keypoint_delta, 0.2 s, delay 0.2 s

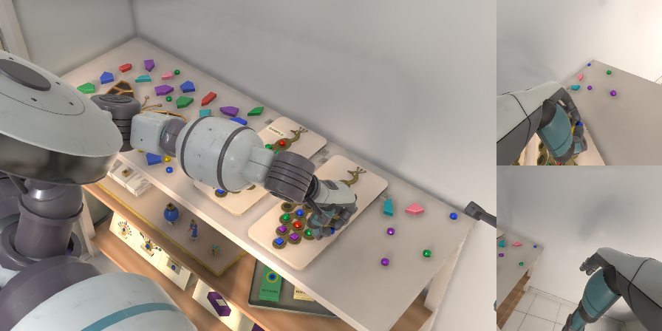R 451 819 581, 0 100 0, 77 0 64, 119, tips 21 -14 152, 30 130 154, 6 130 155. L 175 1035 870, 0 100 -1, -78 0 -62, 3, tips 24 -40 134, 28 -72 135, 9 -55 79. Base. Camera 1083, -1 69 72, 100 1 0

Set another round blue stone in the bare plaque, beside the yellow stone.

R500500500500501500500501500 L461509556505501501494501500t501493497i501506497m500499499 B500500500
